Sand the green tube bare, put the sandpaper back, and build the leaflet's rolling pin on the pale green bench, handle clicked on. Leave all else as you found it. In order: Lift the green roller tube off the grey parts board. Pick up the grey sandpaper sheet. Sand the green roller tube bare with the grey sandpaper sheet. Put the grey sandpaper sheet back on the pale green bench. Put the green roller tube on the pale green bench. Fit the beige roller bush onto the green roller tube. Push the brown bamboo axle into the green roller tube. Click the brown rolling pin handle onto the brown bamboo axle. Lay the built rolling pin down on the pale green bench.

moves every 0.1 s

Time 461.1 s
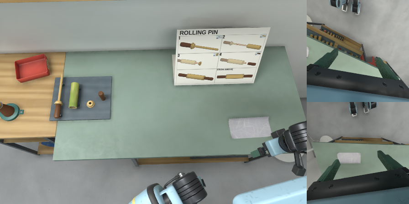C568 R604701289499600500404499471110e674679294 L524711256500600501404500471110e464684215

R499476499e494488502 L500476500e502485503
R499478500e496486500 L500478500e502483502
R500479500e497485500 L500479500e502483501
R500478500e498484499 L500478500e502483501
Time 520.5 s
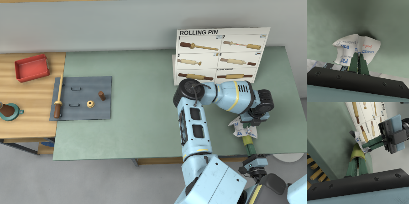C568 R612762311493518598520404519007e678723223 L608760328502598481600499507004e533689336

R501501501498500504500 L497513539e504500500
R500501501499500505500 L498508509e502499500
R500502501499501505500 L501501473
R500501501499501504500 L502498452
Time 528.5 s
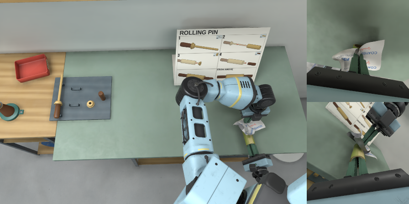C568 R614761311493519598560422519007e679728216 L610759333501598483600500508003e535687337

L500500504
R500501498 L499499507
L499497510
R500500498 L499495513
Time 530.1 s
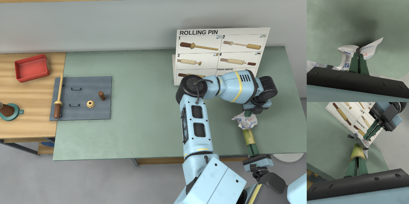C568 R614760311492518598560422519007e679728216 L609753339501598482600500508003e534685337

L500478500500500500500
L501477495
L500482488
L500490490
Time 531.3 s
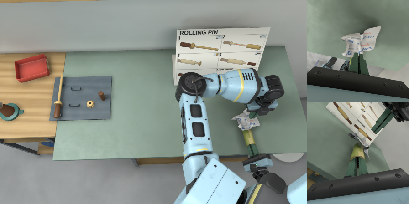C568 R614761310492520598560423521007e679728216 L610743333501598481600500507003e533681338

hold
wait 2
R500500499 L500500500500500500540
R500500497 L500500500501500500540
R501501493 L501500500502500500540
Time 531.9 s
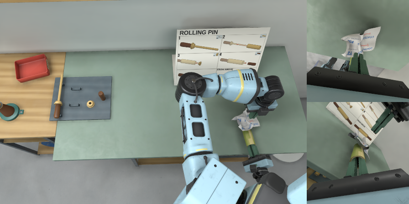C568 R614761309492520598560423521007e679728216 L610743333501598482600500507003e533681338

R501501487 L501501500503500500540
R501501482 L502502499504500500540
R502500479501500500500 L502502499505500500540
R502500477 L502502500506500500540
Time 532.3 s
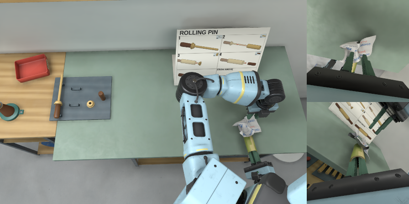C568 R614761301492519598560423520007e682729211 L610744333501599488600500507031e534681338

R502499474 L502502500507500501532
R502499471 L503502500507500501500
R503498470 L502502500505500500500
R502498472 L501502500504500500500
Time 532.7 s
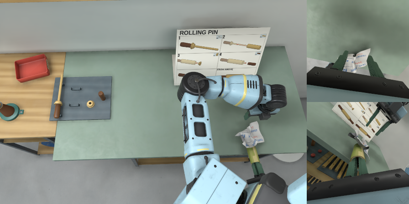C568 R616760289492519598560422520007e686730203 L611745333501600497600500507056e535681338

R501498479 L501501500503500500500
R501499486 L501501500503500500500
R501499493
hold
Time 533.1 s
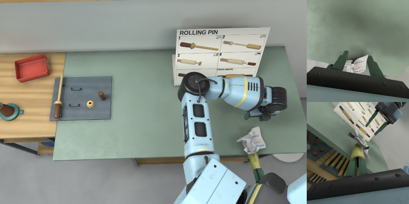C568 R616760284492519598560422520007e687730198 L612745333500600500600500507056e536681338

hold
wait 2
R499500506 L508504501
R499501514 L518509503
R499501525 L530517505
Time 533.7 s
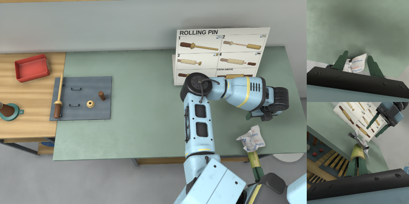C568 R615760286492519598560422520007e687730200 L615747334500600500600500507056e539682338

R498501533e491497524 L537523507
R497502537e489496526 L532529506
R497502536e488497524 L522532504
R498501527e490498517 L511532502
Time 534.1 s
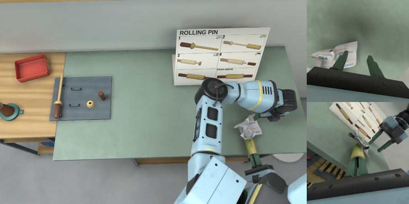C568 R614761302493519598560422520007e682729210 L628759336500600500600500507056e553688335

R498501517e494499511 L503529501
R499500508e497499506 L500525501
R500500502e499500502 L500521500
L501514500
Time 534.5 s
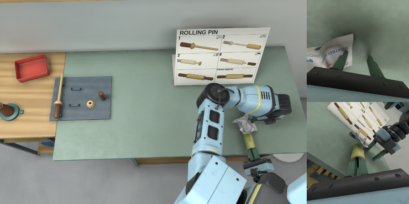C568 R614761306493519598560423520007e680729213 L629770337500600500600500507056e556693333

L500510500
L500506500
hold
hold
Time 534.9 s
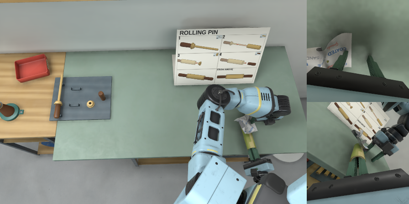C568 R614761306492519598560423520007e681729213 L629771336500600500600500507056e556694333

hold
R500500497
R501500493
R502499488
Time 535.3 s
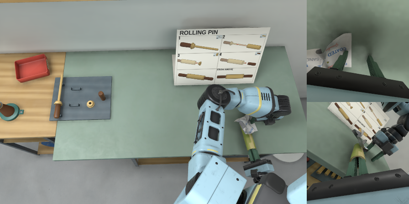C568 R614761305492519598560423520007e681729212 L629771336499600500600501507056e557694333

R502499484
R502498479
R502497475
R503497469
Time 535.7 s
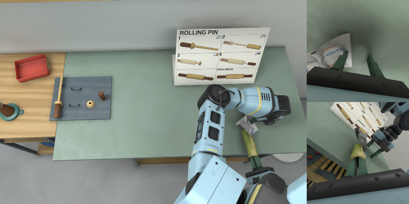C568 R615761296492520598560423520007e684730207 L629771336499600500600501507056e557694333

R503497467 L499504501500500499500
R502498473 L499504501
R501498483
R501499492
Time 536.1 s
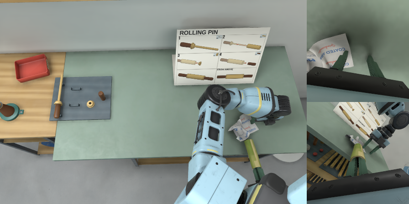C568 R616760284492519598560423520007e687730199 L629771336499600500600501507056e556694333

R501500498
hold
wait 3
R500500501
hold
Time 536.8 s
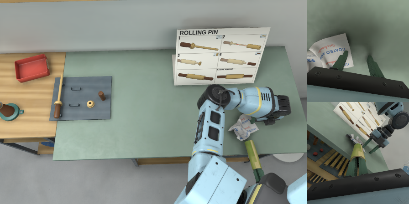C568 R616760284492519598560422520007e688730198 L629771336499600500600501507056e556694333

R500500501
hold
R500500501
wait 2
L499499501
L499492501
L499479500500499499500
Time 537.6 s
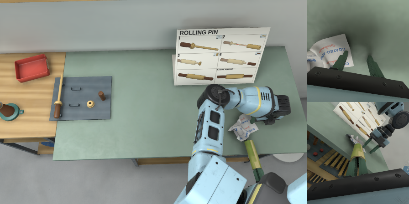C568 R616760284492519598560422520007e687731199 L629771336499600500600501507056e556694333

L496468498500498499500e492482506
L489469495500494500500
L481476492500490500500
L473484490499487501500
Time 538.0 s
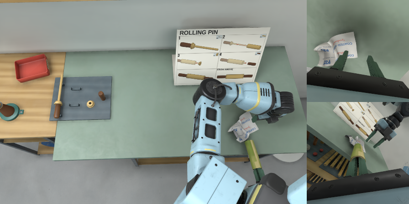C568 R616759284492519598560422520007e687730198 L626759335500600500599500514056e549687336

L470486489499485500500
L469489488499485500500
L470490488500485501500
L476492490500488501500
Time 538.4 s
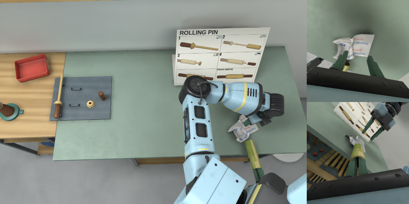C568 R616759284492519598560422520007e687730199 L611752329501600500593499538056e536685337

L483495493499492501500
L491498496499496500500
hold
L500500500
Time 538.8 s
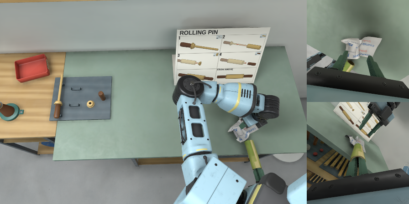C568 R616760284492519598560422520007e687730198 L607751327500600500589500545056e531685337

hold
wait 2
L501507500500497500490
L502516500500495500500
L503526499500494501500
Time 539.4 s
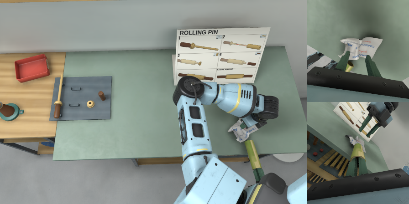C568 R616760284492519598560422520007e687730198 L607754327500600500588500548046e532686337

L504531499500492500500e508512498
L503530499500494500500
L502526500500497500500
L501522500
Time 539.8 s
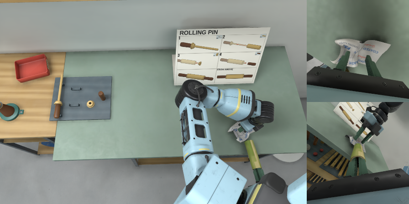C568 R616760284492519598560422520007e687730199 L608766327500600500583500555046e535691335

L500518500
L500513500
L500509500
L500506500
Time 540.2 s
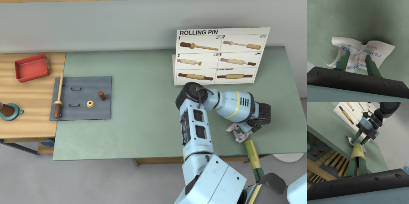C568 R616759284492519598560422520007e687730199 L608771327500600500583500555046e536694335

L500506500500499500500
hold
hold
L499506500500500499490
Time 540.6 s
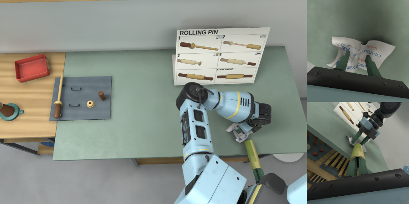C568 R616760284492519598560422520007e687730198 L609771327499600500583500556046e536694335

L499506500500500499490
L500506500500500500490
L500506500500500500490
L500506500500500499490
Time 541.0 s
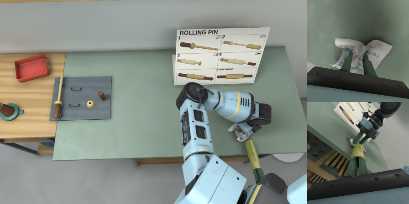C568 R616760284492519598560422520007e687730198 L609771327499600500583500556027e536694335

L499506500500500499490
L499506500500500500490
L500506501500500500491
L500506501500500500491
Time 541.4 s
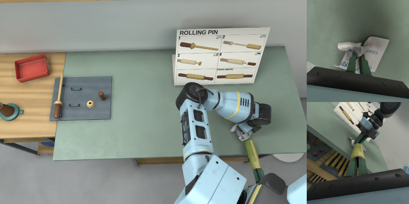C568 R616760284492519598560422520007e687730199 L609771327500600500583500556011e536694335

L499506500500500500497
L499506500
hold
hold
L499506500500500500497
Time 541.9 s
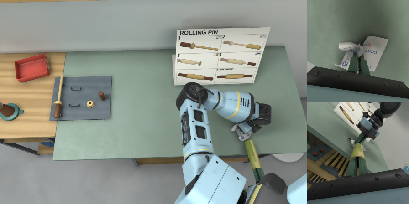C568 R616760284492519598560422520007e687730199 L609771327500600500583500556006e536694335

hold
L499506500500500500504
hold
hold
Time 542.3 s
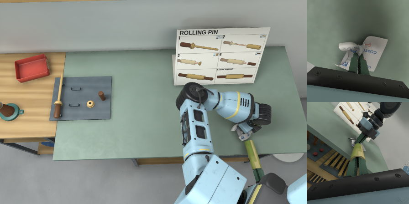C568 R616760284492519598560422520007e687730199 L609771327500600501583500556005e536694335

L498506500499501500497
hold
L499506500500500500505
L499506500500500500504
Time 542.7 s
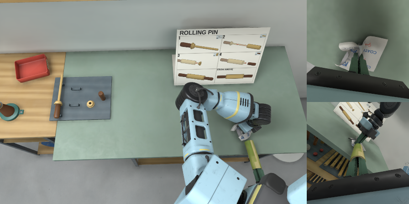C568 R616760284492519598560422520007e687730199 L609771327501600501583499556006e536694335

hold
L500500501500500500500
hold
hold
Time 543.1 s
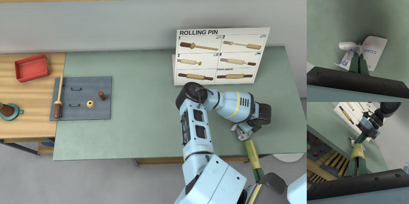C568 R616760284492519598560422520007e687730199 L609771328501600501583499555003e536694335

hold
L500501499
hold
L500499500
L500491500
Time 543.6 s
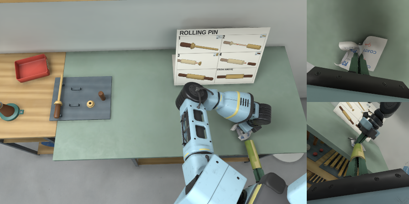C568 R616759284492519598560422520007e687730199 L609771327501600501583499555003e536694335

L500481500
L500469500499501500500
L499463500499504500500
L499465500497508499500
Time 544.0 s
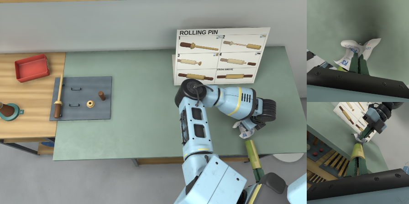C568 R616759284492519598560422520007e687730199 L609759328501600500585499553003e534689336

L500469500496511499500
L500472500495514499500
L500475499494516498500
L499475500494516498500
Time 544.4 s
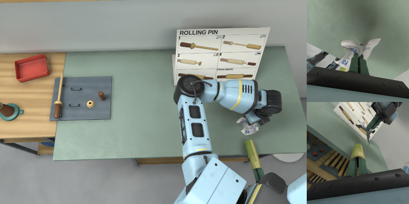C568 R616760284492519598560422520007e687730199 L609746327503600492594500535003e532684337

L499476500494516499500e498487502
L499476500494515499500
L499479500495514499500
L499484500496510499500
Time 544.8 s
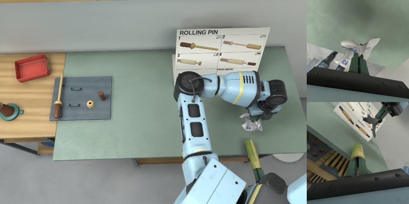C568 R616760284492519598560422520007e687730199 L608736327502599483599501513003e531679338

L500490500497506499500
hold
L500499500500501500500
hold
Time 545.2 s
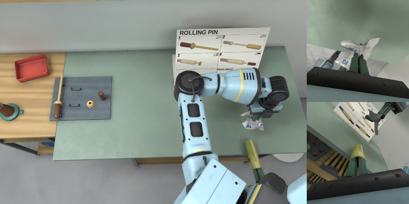C568 R616760284492519598560422520007e687730199 L608733327502598481600500508003e531678338

hold
hold
R499500506500500498500
R498500515500499495500
